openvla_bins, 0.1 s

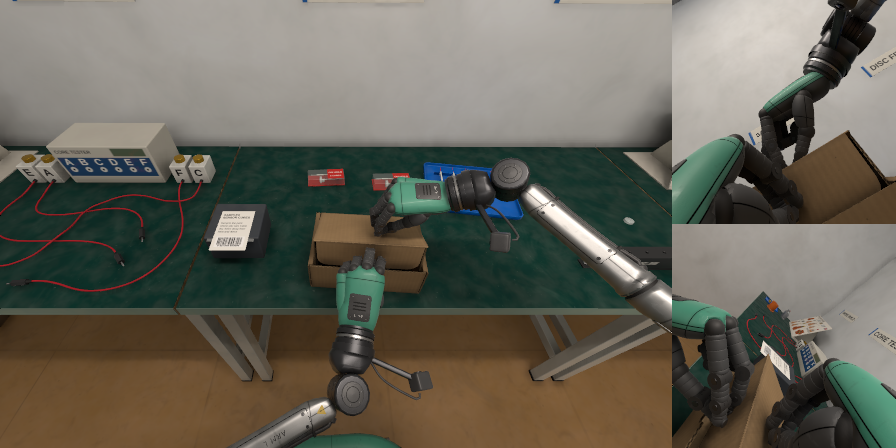R 87 9 548, -42 47 78, -91 -28 -31, 0, tips 16 42 124, 24 51 125, 7 50 125, -10 41 60, -22 40 55. L 73 72 540, 20 -38 90, -3 92 40, 0, tips 15 -42 124, 24 -49 125, 5 -50 124, -10 -41 59, -21 -40 54. Base. Head -3 43. Camera 552, 0 -68 -74

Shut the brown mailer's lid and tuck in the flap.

128 128 128 128 128 129 1 128 129 127 128 128 128 128 128 128 128 128 128 128 128 128 128 128 128 128 128 128 0 128 128 128 128 128 128 128 128 128 128 128 128 128 128 129 128 128 128 128 128
